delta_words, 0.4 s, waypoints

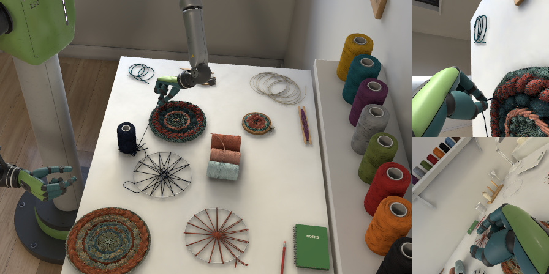R -330 1168 930, 90 4 44, 44 -1 -90, 13, tips 15 27 124, 15 66 125, 6 44 75, -10 40 66, -21 39 59. L -111 1356 1437, -48 81 -34, 58 1 -81, 0, tips 15 -42 124, 17 -51 126, 7 -45 63, -10 -43 56, -22 -42 51. Camera 1408, 3 73 68, 100 -4 0

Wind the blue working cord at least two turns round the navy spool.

R right 0 close 1t500501500i500499500m500500500r500500500l500500500 L left 86 down 1 away 21 tipaway 1 tipright 1 open 1t501489496i502511495m500501501r500500500l500500500
